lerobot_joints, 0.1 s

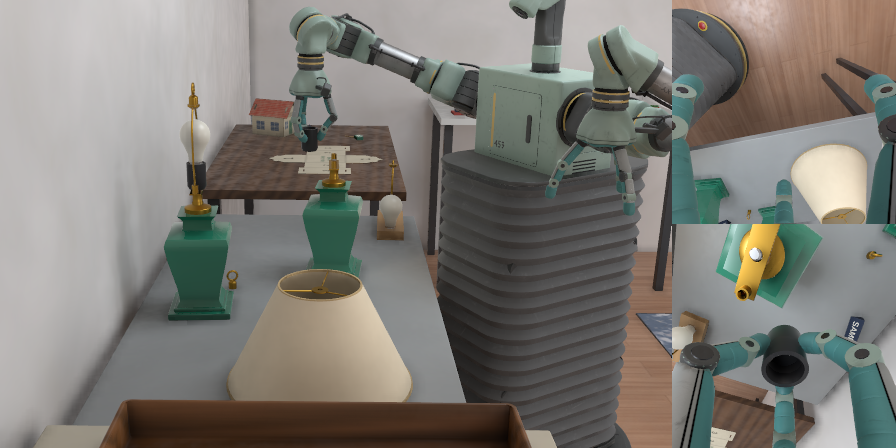R joints 119 45 -102 98 -109 118 -133, 483 -257 1034, 1 -1 -100, 81 -58 1, 30, tips 0 -22 146, 20 11 146, -21 13 146. L joints 123 85 -87 122 -141 163 46, 289 437 1037, 0 0 -100, 22 97 0, 142, tips 0 82 147, 71 -41 147, -71 -41 147. Torso joints 276. Base. Camera 1379 1426 1421, -47 -83 -30, -87 50 1
{"right_j1.pos": 119.2, "right_j2.pos": 45.3, "right_j3.pos": -102.0, "right_j4.pos": 98.1, "right_j5.pos": -109.2, "right_j6.pos": 118.3, "right_j7.pos": -132.6, "right_grip.pos": 21, "right_thumb_x.pos": 0.0, "right_thumb_y.pos": -21.9, "right_thumb_z.pos": 145.6, "right_index_x.pos": 19.8, "right_index_y.pos": 11.4, "right_index_z.pos": 146.0, "right_middle_x.pos": -20.9, "right_middle_y.pos": 12.8, "right_middle_z.pos": 145.9, "left_j1.pos": 122.5, "left_j2.pos": 85.4, "left_j3.pos": -87.0, "left_j4.pos": 122.1, "left_j5.pos": -140.5, "left_j6.pos": 162.8, "left_j7.pos": 46.3, "left_grip.pos": 100, "left_thumb_x.pos": 0.0, "left_thumb_y.pos": 82.0, "left_thumb_z.pos": 146.6, "left_index_x.pos": 71.1, "left_index_y.pos": -41.0, "left_index_z.pos": 146.5, "left_middle_x.pos": -71.1, "left_middle_y.pos": -41.0, "left_middle_z.pos": 146.5, "t1.pos": 276.2, "forward.pos": 0.0, "left.pos": 0.0, "turn_left.pos": 0.0}

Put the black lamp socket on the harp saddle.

{"right_j1.pos": 121.2, "right_j2.pos": 39.2, "right_j3.pos": -100.2, "right_j4.pos": 98.0, "right_j5.pos": -105.2, "right_j6.pos": 119.0, "right_j7.pos": -143.6, "right_grip.pos": 11, "right_thumb_x.pos": 0.0, "right_thumb_y.pos": 2.5, "right_thumb_z.pos": 132.0, "right_index_x.pos": -10.2, "right_index_y.pos": -6.6, "right_index_z.pos": 125.1, "right_middle_x.pos": 9.7, "right_middle_y.pos": -5.5, "right_middle_z.pos": 125.0, "left_j1.pos": 122.5, "left_j2.pos": 85.4, "left_j3.pos": -86.9, "left_j4.pos": 122.1, "left_j5.pos": -140.5, "left_j6.pos": 162.8, "left_j7.pos": 46.3, "left_grip.pos": 100, "left_thumb_x.pos": 0.0, "left_thumb_y.pos": 82.0, "left_thumb_z.pos": 146.6, "left_index_x.pos": 71.1, "left_index_y.pos": -41.0, "left_index_z.pos": 146.5, "left_middle_x.pos": -71.1, "left_middle_y.pos": -41.0, "left_middle_z.pos": 146.5, "t1.pos": 276.2, "forward.pos": -0.2, "left.pos": 0.0, "turn_left.pos": 0.0}
